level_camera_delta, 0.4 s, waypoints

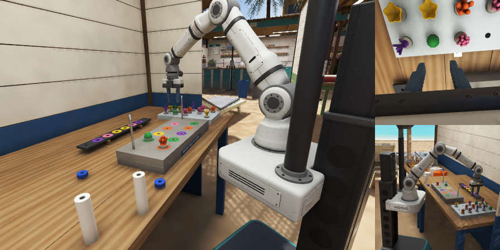R -84 195 1066, 0 100 0, 92 0 -40, 43. Base. Camera 314, -1 31 95, 100 2 0

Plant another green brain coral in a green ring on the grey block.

R505505531501500500500 B500500500
